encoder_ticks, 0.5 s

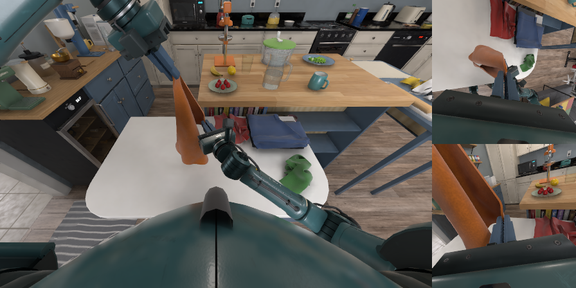R joints 24 16 -55 114 -27 -46 -128, 505 39 1056, 90 43 -9, 43 -90 0, 3. L joints 97 42 -65 101 102 -90 -125, 471 107 1248, 21 -42 -88, -18 -90 39, 5. Torso joints 476. Base. Head 0 49. Camera 107 0 1401, 66 0 -75, 0 -100 0
2316,2235,1427,3343,1736,1529,594,3,3153,2522,1304,3193,3209,1029,629,5,476,0,0,2048,2049,2603

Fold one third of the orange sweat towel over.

2375,2343,1413,3355,1873,1653,591,6,3149,2529,1308,3199,3205,1034,608,7,476,0,0,2048,2049,2603
